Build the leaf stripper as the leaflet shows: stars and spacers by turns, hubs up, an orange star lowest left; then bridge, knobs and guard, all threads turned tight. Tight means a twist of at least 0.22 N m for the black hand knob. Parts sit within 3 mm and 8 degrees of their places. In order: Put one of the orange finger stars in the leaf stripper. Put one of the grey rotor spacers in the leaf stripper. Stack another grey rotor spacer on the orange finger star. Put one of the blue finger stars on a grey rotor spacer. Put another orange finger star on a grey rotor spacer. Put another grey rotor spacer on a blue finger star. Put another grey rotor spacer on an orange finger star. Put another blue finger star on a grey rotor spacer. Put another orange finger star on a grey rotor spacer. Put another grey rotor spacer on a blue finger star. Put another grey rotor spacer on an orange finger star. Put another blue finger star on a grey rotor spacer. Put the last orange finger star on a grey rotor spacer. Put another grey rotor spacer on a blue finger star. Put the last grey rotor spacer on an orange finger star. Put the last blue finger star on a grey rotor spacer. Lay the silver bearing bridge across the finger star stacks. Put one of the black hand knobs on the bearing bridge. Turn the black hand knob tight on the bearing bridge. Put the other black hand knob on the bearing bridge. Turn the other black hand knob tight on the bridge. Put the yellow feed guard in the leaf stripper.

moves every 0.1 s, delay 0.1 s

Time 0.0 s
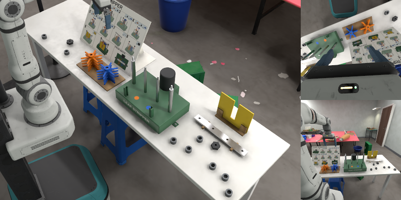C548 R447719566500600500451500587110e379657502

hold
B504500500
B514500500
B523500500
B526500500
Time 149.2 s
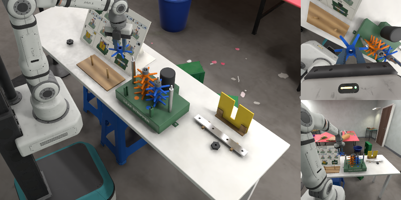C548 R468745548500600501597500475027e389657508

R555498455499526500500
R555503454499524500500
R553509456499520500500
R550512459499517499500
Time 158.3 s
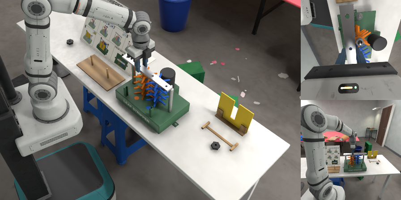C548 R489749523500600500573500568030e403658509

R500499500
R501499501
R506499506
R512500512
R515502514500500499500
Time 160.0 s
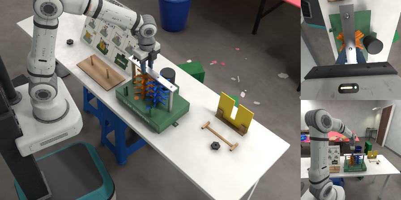C548 R495757529500600500573500568030e412660512

hold
hold
R500500500500500500510
R500500500500500500507
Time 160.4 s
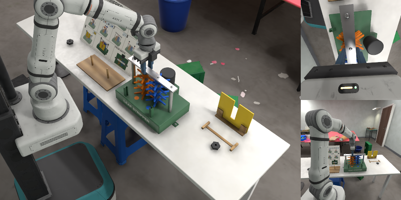C548 R495757529500600500572500569030e412660512

hold
hold
R500499500
R501492501
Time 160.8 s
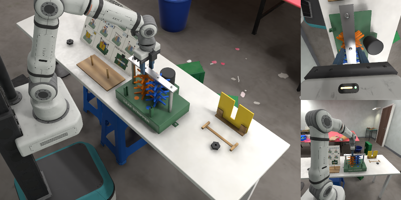C548 R495757529500600500572500569040e412660512

R503484501500498499500
R513479502500492500500
R526478500500486500500
R542486492500479500500
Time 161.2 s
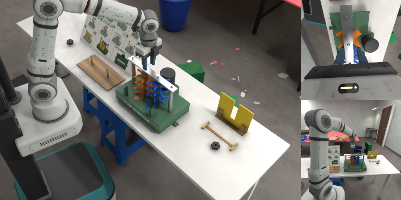C548 R498750529500600500567500574037e412660512

R552495481500472500500
R555505473500465500500
R554513469500461500500
R547518468500459500500
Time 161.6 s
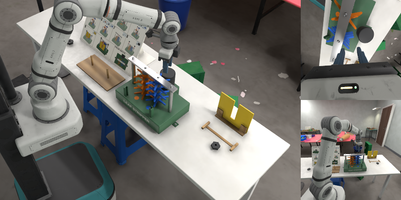C548 R519749521500600500531500595037e428666512

R542520468500458500500
R538521469500457499500
R535521470500457499517
R532522470500458499500
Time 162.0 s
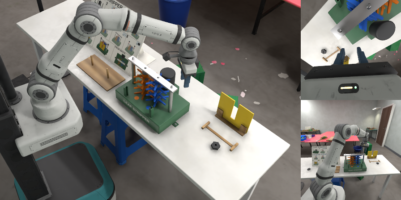C548 R537757508500600500471500596037e445675508

R531524469500458499500
R530525468500458499500
R529526468499458500500
R528528467499458500500
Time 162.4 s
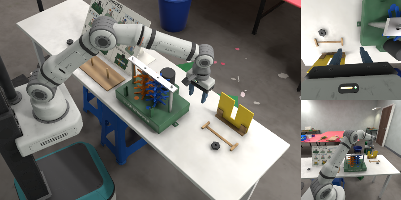C548 R549767496500600501422500563054e458686503

R527531465500457500500
R527535462500457499500
R526538459500459499500
R524540457500463499500
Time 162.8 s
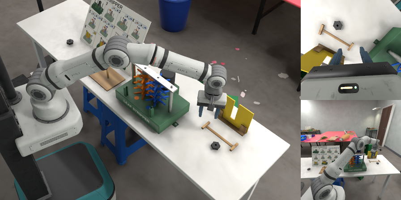C548 R561781481500600500400500508054e470702496

R521540458500469500500
R515533466500479500500
R509524476500488499500
R504511488499495499500
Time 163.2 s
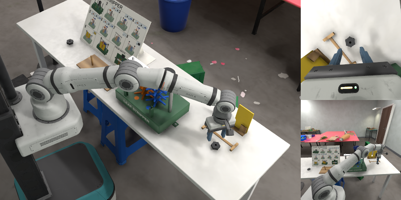C548 R569796465499600501405499470054e479723487

R501504496
R501500500
hold
hold
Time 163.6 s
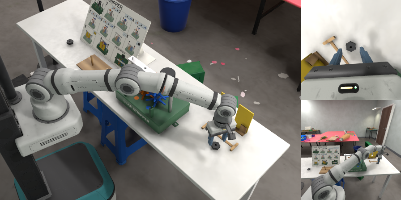C548 R570798463500600500406500467054e480727485

R500507501
R499516501
R499522500
R500520500
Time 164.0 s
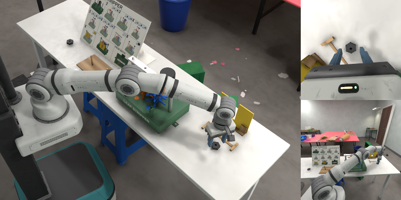C548 R569801463500600500406500467054e480728485

R500515500
R500509500
R500504500
hold
